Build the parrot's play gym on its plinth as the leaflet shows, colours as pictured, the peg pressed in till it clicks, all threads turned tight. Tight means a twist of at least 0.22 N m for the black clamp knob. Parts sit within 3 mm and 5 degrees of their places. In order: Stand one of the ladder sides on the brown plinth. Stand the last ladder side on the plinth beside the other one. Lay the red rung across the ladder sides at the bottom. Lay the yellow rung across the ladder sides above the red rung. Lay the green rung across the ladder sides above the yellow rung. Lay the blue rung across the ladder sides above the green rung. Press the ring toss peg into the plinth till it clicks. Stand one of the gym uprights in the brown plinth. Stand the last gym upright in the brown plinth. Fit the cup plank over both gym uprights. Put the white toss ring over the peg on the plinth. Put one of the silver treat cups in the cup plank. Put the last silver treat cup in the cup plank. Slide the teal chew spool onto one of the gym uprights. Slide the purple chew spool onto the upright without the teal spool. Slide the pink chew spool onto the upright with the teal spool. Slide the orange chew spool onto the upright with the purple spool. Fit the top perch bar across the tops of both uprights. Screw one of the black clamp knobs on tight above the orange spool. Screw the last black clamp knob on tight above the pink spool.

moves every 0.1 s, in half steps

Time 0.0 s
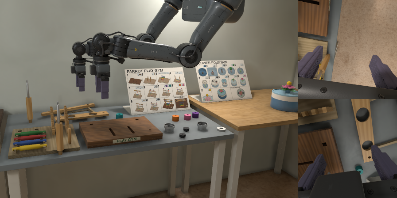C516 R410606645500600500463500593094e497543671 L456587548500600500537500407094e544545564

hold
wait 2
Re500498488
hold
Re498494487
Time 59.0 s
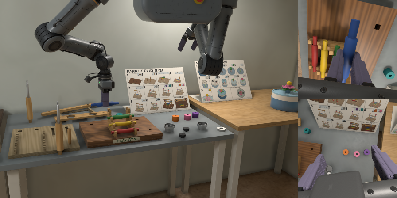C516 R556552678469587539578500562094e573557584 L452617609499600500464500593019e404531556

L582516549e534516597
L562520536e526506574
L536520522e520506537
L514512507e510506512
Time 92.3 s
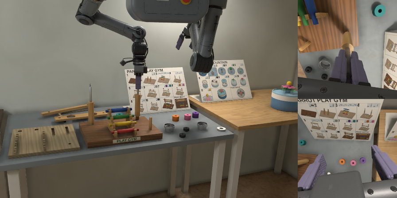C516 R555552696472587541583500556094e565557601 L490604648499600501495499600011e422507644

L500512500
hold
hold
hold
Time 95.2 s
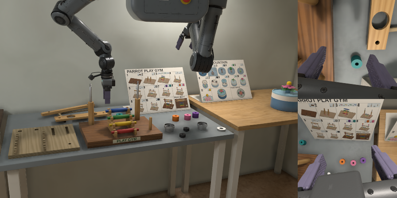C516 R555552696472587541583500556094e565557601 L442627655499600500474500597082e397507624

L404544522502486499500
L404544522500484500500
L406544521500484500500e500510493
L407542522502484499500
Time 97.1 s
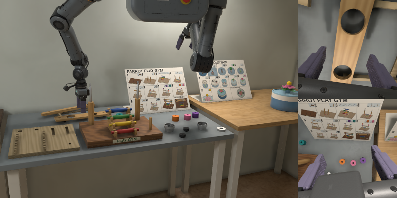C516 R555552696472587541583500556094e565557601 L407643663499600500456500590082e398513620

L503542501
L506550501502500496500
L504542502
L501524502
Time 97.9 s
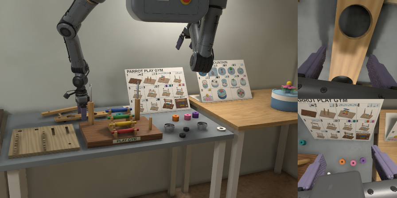C516 R555552696472587541583500556094e565557601 L408654663502600501456500590082e405522621

L500500500500500500460
hold
L500500500500500500460
L500500500500500500490
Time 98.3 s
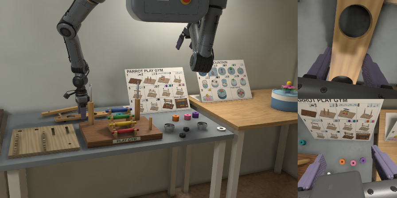C516 R555552696472587541583500556094e565557601 L408654663502600501456500590059e405522621

L500500500500500500490
L500500500500500500490
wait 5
L502480499
L508458497
L524434494500502500500e452446493
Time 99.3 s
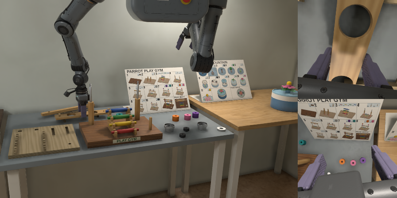C516 R555552696472587541583500557094e565557601 L408649663501600502456499590059e401518620

L549418487
L563412483
L565412482497504499500
L565412482
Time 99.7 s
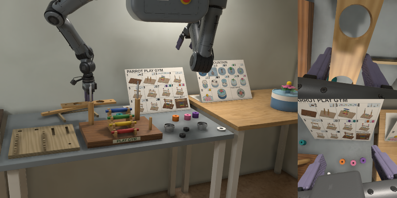C516 R555552695472587541582500557094e565557601 L421631660501600501458499591059e391506617

L564412485e481458500
L565412482498502501500e487460506
L565412482498504501500e491464508
L566412484e497468514
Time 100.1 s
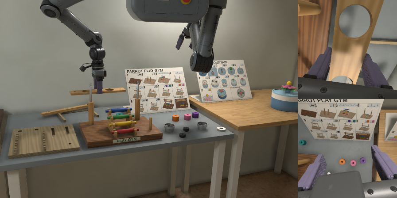C516 R555552696472587541583500557094e565557601 L435611656501600501460499592059e388497617

L565414482498502501500e503472519
L566418476498504501500e508474523
L567426464e512478526
L564448441e513488523
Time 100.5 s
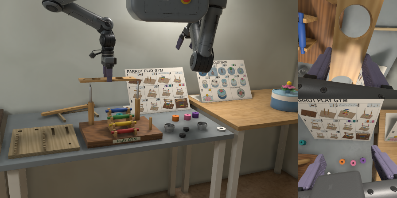C516 R555552696472587541582500557094e565557601 L449593650500600501462500593059e389491622

L556474425498502501500e514506517
L543496434e510516512
L527508456499502498500
L512508478
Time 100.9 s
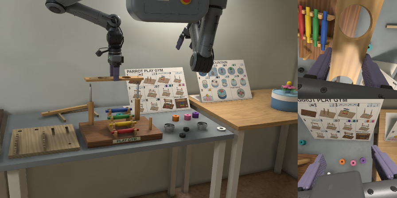C516 R555552696472587541583500556094e565557601 L459590636500600500463500593059e391494624

hold
hold
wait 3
L501500502
hold
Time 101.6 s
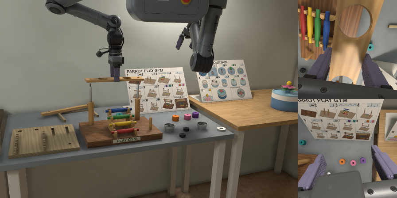C516 R555552696472587541583500556094e565557601 L459591635500600500463500593059e392494624

hold
hold
L497508499
L496516501502500499500
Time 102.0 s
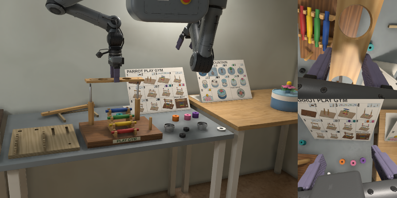C516 R555552696472587541583500556094e565557601 L459592636500600500463500593059e392495624

L497522499
L500526500501500497500
L501528502
L500524500
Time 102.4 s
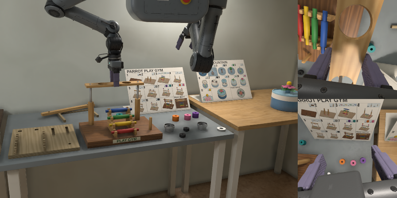C516 R555552696472587541583500556094e565557601 L459598636502600500463500593059e391498622

L500514500
hold
hold
hold
hold
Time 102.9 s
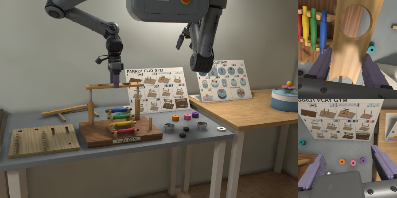C516 R555552696472587541583500556094e565557601 L459599636502600500463500593059e391499622

L500518500
L500540500
L500562500
L500572500e519534500
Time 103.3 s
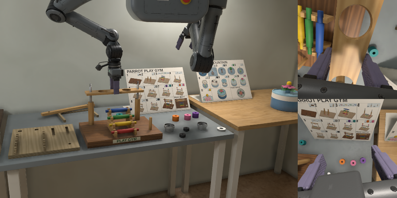C516 R555552696472587541583500556094e565557601 L459610636502600500463501593059e393503621

L500564500
L500548500
L499526498
hold
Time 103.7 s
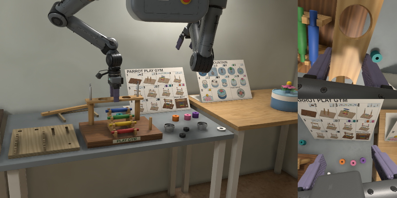C516 R555552696472587541583500556094e565557601 L459618636502600501463500593059e395508621

hold
L500502500500500500513
hold
hold
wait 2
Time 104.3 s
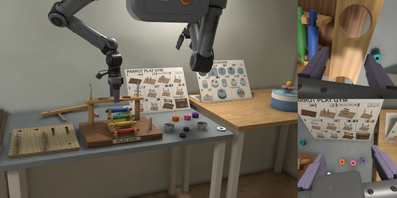C516 R555552696472587541583500556094e565557601 L459618636502600501463500593072e395509621

hold
L500496500
L502478499
L511458495500504500500
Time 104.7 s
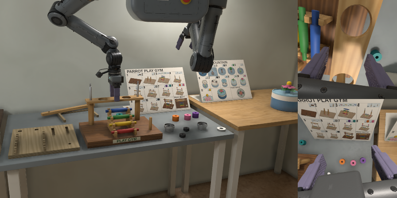C516 R555552696472587541583500557094e565557601 L459615635502600501464500593072e395508621

L543454482500516500500
L575462468500528500500e544504550
L574474471500528500500
L552482478498522501500
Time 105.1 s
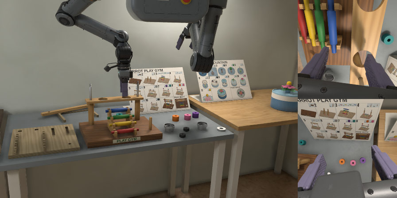C516 R555552696472587541583500556094e565557601 L473607630502600500481500598072e402508629

L525492486
L509498496
L500500500500500500500
hold
hold
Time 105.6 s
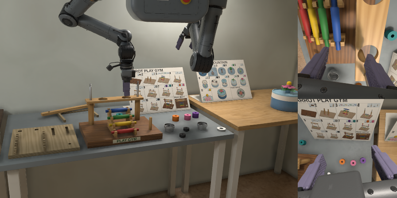C516 R555552696472587541583500556094e565557601 L475607629502600500484500599072e405509631

B499494500
B499484499
B499473497
B499463496
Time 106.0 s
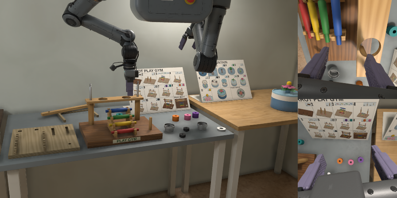C516 R561552697472587542583500556094e572557602 L481607630502600500484500599072e411509633

B498455496
B498447495
B498441494
B498438494
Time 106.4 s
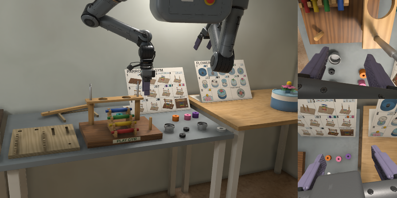C516 R585552701473587542584500555094e594557606 L504607635502600500486500599072e434509639

B497436494
B497435494
B498436494
B498440495
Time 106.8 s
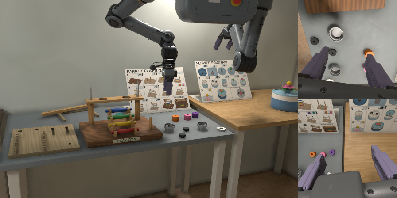C516 R616552705474587542585500553094e623557610 L534607642502600500488500599072e464509647

B498446495
B498453496
B499461496
B499470497
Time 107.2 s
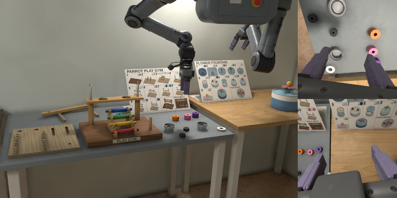C516 R639552709474587543585500552094e644557614 L556607646502600500489500599072e486509652

B499480498
B500491499
hold
hold
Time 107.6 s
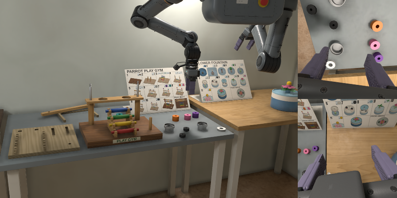C516 R644552710474587543586500552094e649557614 L561607647502600500489500599072e491509653

hold
hold
hold
L514510503500502500500
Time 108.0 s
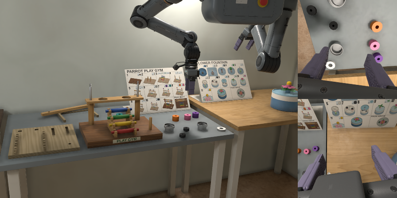C516 R644552709474587543586500552094e649557614 L560607647502600500489500599072e491509653

L530524506500504500500
L551542509500508500500
L566556510500510500500
L575562506501510502500
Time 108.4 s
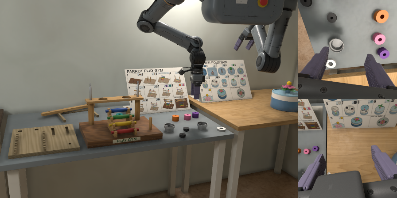C516 R644552710474587543586500552094e649557614 L571616649502600500495500600072e502516656

L578564499501512502500
L577564493500512500500e587542505
L573564488500512500500e585538499
L572564479500512500500e583540489
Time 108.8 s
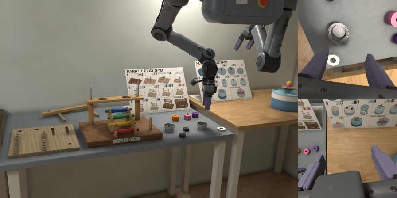C516 R644552710474587543586500552094e649557614 L588630648500600500504500600072e521526658

L572564472500512500500e583542481
L567562468500510500500e580538476
L565558467502510499500
L548544471502508499500
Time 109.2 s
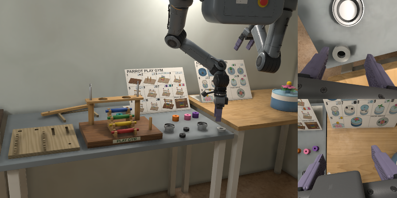C516 R644552710474587543586500552094e649557614 L603644641500600499512501599072e540534652

L532530479500506500500
L513514491
hold
hold
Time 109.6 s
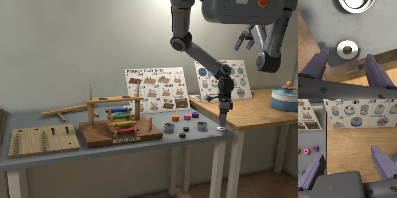C516 R644552710474587543586500552094e649557614 L607648638500600499515501599072e545536649

L500500500
hold
L500510500
L500528500501500502500
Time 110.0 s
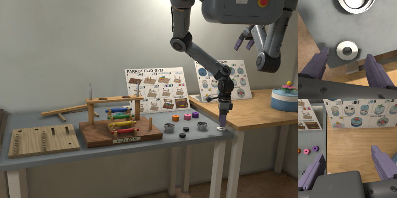C516 R644552710474587543586500552094e649557614 L607650638500600500515500599072e545537649

L502538499e510520475
L502542499e506524470
L497532499
L501514502502500499500
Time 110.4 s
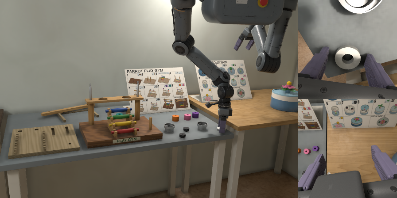C516 R644552709474587543586500552094e649557614 L607657638499600500515500599072e548541644

hold
hold
L499500498500500500460
L500500500500500500460
L500500500500500500460
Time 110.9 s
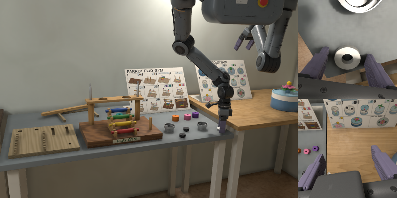C516 R644552710474587543586500552094e649557614 L607658638500600500515500599072e548541644

hold
L500500500500500500460
L500500500500500500460
L500500500500500500490
L500500500500500500490
L500500500500500500490
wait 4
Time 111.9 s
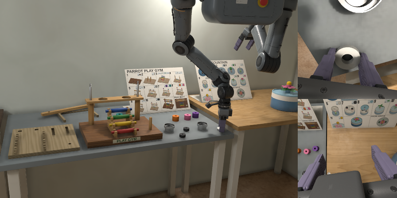C516 R644552709474587543586500552094e649557614 L607658638500600500515500599047e548541644

L494480499
L486462497
L456452498
L426448496
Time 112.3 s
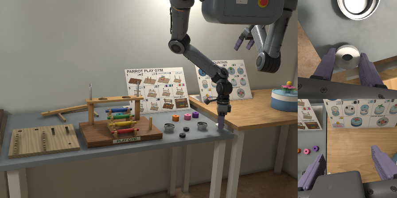C516 R644552710474587543586500552094e649557614 L603651638500600501515499599047e540539647

L410446494e405468526
L407448493e407462522
L409448492e406460513
L405448490e405458507
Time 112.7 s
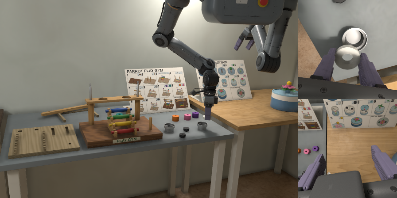C516 R644552710474587543586500552094e649557614 L583639636500600501515499599047e518531652

L404450488e405454500
L403454487e405452490
L401462481e397458467
L400470475e393464446
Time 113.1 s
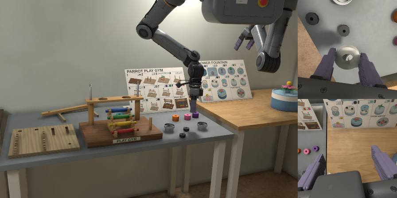C516 R644552710474587543586500552094e649557614 L562628633500600501515499599047e497521649

L399478470e393464427
L402484466e397464412
L402492459e405464395
L402500456e416462385
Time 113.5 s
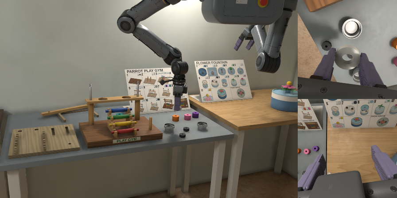C516 R644552710474587543585500552094e649557614 L540625626500600500515500599047e474513630

L404506455500500500500e431460387
L406510454e447460389
L405510452e458454403
L408512455500500500500e470454424
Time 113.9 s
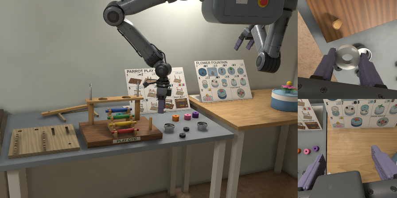C516 R644552709474587543585500552094e649557614 L519626615500600500515500599047e461504606

L432514468e484472446
L460516478e493490464
L482512490
hold
